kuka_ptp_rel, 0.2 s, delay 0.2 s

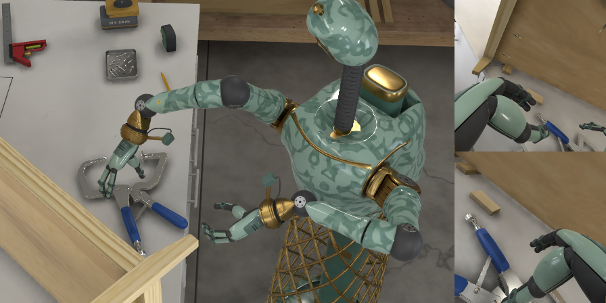R joints 140 -6 -49 96 -98 53 105, 459 -310 83, 4 13 -99, 100 -8 3, 81, tips 13 -10 103, 18 89 104, 3 89 106. L joints 122 37 78 119 63 40 -20, 427 -41 182, 14 -95 -29, -90 -25 36, 36, tips 12 -15 105, 18 -64 105, 4 -64 105. Torso joints 648. Camera 1119 679 1450, -49 -48 -73, -72 70 2

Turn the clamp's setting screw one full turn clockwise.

R: PTP_REL {A1 -0.07, A2 -0.30, A3 0.17, A4 1.66, A5 0.87, A6 -0.62, A7 1.16}
L: GRIP(36.6)
